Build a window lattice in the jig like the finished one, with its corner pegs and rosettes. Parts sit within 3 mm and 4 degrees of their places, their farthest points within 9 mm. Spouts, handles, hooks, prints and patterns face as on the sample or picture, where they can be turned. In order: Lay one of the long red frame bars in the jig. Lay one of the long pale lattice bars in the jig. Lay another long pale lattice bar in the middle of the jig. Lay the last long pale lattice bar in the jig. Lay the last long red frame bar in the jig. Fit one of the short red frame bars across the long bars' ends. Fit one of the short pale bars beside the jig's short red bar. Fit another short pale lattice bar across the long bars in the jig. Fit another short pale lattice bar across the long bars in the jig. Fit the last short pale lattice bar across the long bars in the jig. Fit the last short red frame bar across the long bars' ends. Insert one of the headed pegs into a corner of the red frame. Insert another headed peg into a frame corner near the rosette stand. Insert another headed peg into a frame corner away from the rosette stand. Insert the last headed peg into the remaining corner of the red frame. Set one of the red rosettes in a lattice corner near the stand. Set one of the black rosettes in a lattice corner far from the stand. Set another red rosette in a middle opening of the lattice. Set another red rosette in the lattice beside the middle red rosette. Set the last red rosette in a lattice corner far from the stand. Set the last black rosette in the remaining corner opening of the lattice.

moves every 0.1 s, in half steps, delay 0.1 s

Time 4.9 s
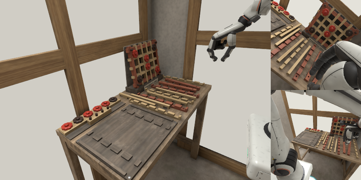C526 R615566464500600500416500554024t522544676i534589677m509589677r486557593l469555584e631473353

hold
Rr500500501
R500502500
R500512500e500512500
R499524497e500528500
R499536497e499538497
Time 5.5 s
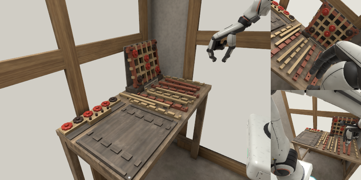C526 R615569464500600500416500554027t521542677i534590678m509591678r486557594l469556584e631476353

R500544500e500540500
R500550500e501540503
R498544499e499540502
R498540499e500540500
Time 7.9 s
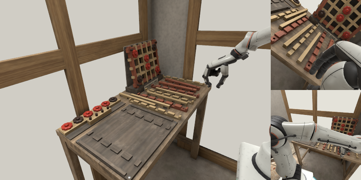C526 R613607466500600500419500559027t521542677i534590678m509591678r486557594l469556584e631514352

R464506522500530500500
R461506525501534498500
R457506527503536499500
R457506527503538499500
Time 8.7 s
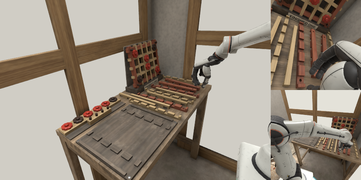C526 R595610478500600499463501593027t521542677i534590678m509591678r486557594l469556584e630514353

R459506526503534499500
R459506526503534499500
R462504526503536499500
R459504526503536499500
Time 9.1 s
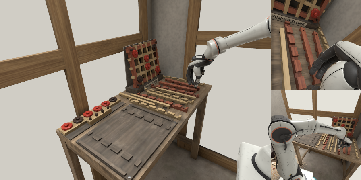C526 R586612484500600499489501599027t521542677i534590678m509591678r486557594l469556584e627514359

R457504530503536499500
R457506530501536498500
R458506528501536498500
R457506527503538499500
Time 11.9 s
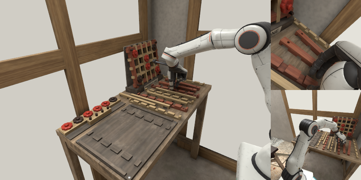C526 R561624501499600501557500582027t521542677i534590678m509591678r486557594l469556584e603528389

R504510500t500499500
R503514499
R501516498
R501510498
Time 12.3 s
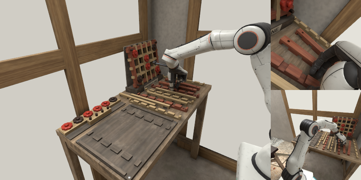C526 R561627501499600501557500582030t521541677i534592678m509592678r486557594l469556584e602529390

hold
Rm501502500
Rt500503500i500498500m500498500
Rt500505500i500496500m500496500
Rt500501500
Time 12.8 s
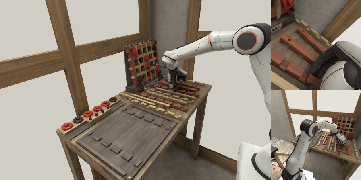C526 R561628501499600501557500582027t521542677i534591678m509590678r486557594l469556584e602529390

Rt500499500i500496500m500495500
Ri500496500m500501500
Ri500496500m500501500
Rt500502499i500501500m500499499
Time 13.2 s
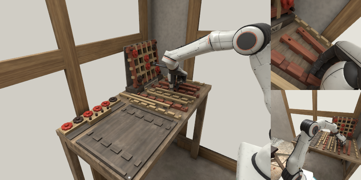C526 R561628501499600501557500582025t521541677i534586678m509588678r486557594l469556584e602529390

Rt501514496i499496498m500492497r500500498l501500499
Rt502526492i498490496m500487495r500500496l501501496
Rt503534488i497484494m499484493r500500496
Rt503532489r500500496l501501496
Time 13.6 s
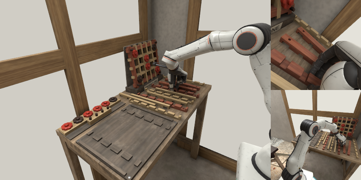C526 R561628501499600501557500582020t521545676i534586677m509586677r486557590l470556581e602529390

Rr500500496l501501497
Rm499484493r500500496l501501497
Rr500501496l500501497
R501494498r500501496l500501497
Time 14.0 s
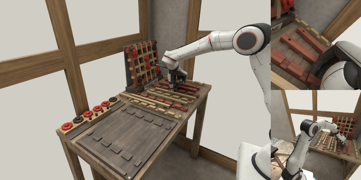C526 R561628501499600501557500582020t521545676i533586677m509586677r486557586l470558577e602529390

R501476498
R500456496r499501496l500501497
R498442489500498500500
R491438477500492500500
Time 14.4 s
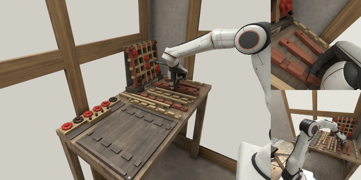C526 R561619500499600501556500583020t521545676i533586677m509586677r486559581l469559573e604527387

R480454449498482499500r500502498l500501499
R470474421497474501500
R462490407497468501500
R463496405498466499500
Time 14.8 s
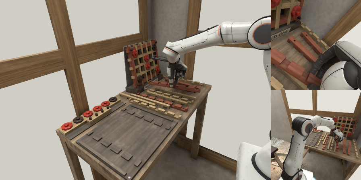C526 R554614485499600500541500591020t521545676i533586677m509586677r486560580l469560573e609521376

R462498404497466501500
R461498401497466501500
R463498403497466501500
R462498404494468501500
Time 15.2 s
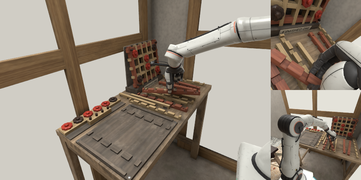C526 R545614464500600500516500599020t521545676i533586677m509586677r486560580l469560573e616516363

R462498404494468501500
R461498406496466500500
R462500404494466501500
R461498406494466501500
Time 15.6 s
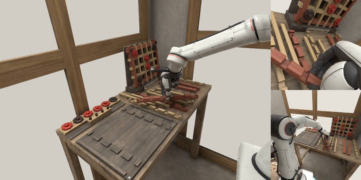C526 R535614441501600497488503599020t521545676i533586677m509586677r486560580l469560573e622514355

R462498404496466502500
R460498403496466502500
R459498405494466501500
R459498405494466501500
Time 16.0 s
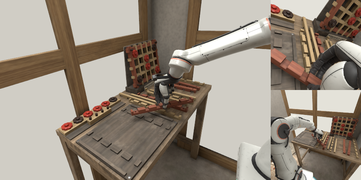C526 R526614420502600497462504593020t521545676i533586677m509586677r486560580l469560573e628514350

R461500406496468500500t502530489r499501499
R462498404496468500500
R460498403494466501500
R459498405494466501500
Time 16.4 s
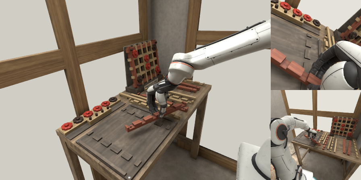C526 R517614398504600496440505580020t521545676i533586677m509586677r485561579l469560573e631514348

R459498405494466501500
R459500408494466501500
R465512421494472501500
R473526438494478501500
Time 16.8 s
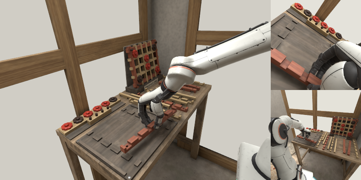C526 R509615381505600496425507566020t521545676i533586677m509586677r485561579l469560573e630514349

R485534464
R495532490496496502500
R500522500
Rt503524491i499492498m500489495
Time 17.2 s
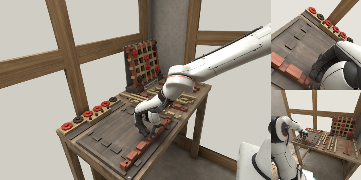C526 R507620376504600494421507561007t521552674i532579675m508582676r485561579l469560573e627514349

hold
hold
hold
R506512502498498499500
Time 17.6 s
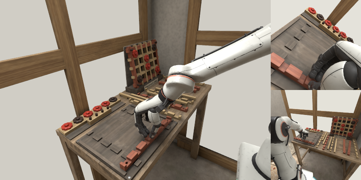C526 R507620376504600494421507562006t522553674i532579676m509582676r485561579l469560573e628514349

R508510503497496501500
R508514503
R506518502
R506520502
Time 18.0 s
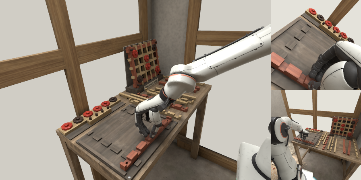C526 R507620377502600493421506560006t522553674i533579676m509582676r485561579l469560573e629514349

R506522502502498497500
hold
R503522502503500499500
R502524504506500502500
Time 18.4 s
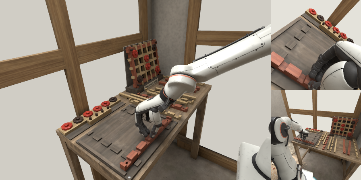C526 R507620377502600495421504561006t522552674i532579676m509581676r485561579l469560573e629514349

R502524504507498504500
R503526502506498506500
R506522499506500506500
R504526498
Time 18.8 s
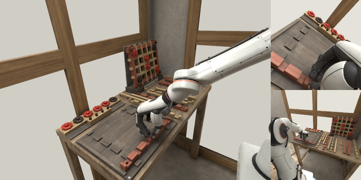C526 R507620376497600499421498561006t522551675i532577675m509580676r485561579l469560573e631514348

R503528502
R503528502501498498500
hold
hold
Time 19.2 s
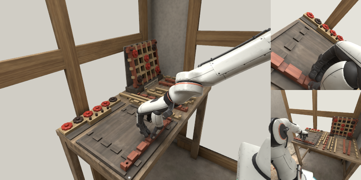C526 R507620376496600499420497560006t522551675i532577675m509580675r485561579l469560573e632514348

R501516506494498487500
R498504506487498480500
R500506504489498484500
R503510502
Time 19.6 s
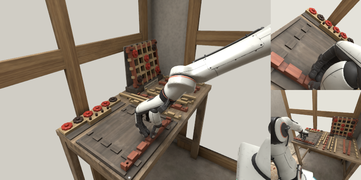C526 R507620377505600493420509560006t522553674i532578676m509581676r485561579l469560573e627514349

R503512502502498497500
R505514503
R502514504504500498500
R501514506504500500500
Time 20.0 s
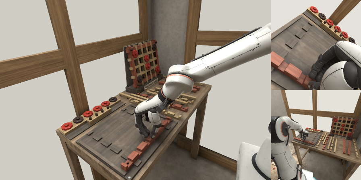C526 R507620377505600495420507560006t522552675i532578675m509581676r485561579l469560573e627514349

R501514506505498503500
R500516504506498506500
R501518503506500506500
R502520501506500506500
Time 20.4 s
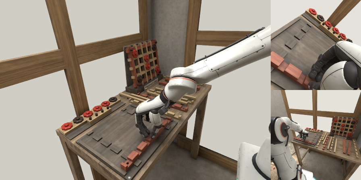C526 R507620377501600498420502560006t522552675i532578675m509581676r485561579l469560573e629514349

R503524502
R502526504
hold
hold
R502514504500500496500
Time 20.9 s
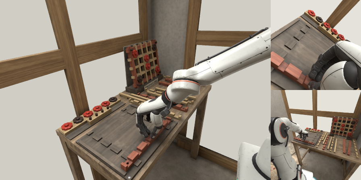C526 R507620377501600499420501560006t522553674i532578676m509581676r485561579l469560573e630514349

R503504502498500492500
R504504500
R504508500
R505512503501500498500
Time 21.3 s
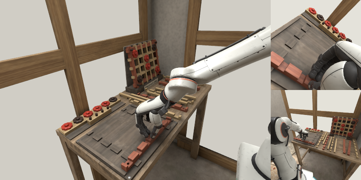C526 R508620376503600498421504561006t522553674i533579676m509582676r485561579l469560573e629514349

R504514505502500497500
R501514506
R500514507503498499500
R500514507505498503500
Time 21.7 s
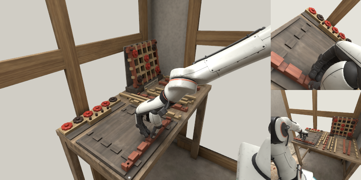C526 R507620377503600499420503560006t522553674i533578676m509581676r485561579l469560573e628514349

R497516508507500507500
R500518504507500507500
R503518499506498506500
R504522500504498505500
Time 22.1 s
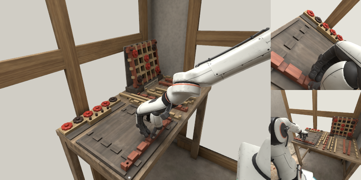C526 R507620377499600503421498561006t522552675i532577675m509580676r485561579l469560573e631514349

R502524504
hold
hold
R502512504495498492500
